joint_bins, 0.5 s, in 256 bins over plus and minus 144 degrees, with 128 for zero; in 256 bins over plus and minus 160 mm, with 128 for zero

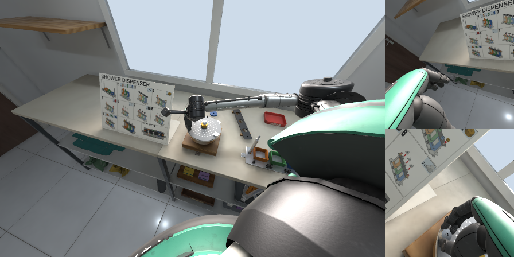R joints 69 68 -86 122 35 -77 89, 456 -262 111, 1 0 -100, 90 -43 1, 13, tips 15 32 124, 24 59 126, 6 60 125, -10 41 57, -22 42 51. L joints 89 66 -52 132 79 -100 60, 381 196 391, 0 0 -100, -100 0 0, 96, tips 15 12 123, 21 -106 124, 4 -106 125, -13 -107 122, -28 -104 102. Torso joints 357. Base. Head -32 45. Camera 82 -43 555, 58 -37 -72, -53 -85 2

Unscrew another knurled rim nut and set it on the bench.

128 136 128 126 142 155 88 0 128 128 128 128 128 128 128 128 128 128 129 127 128 128 128 128 128 128 128 128 128 128 255 128 128 128 128 128 128 128 128 128 128 128 128 128 128 128 128 128 128 128 128 128
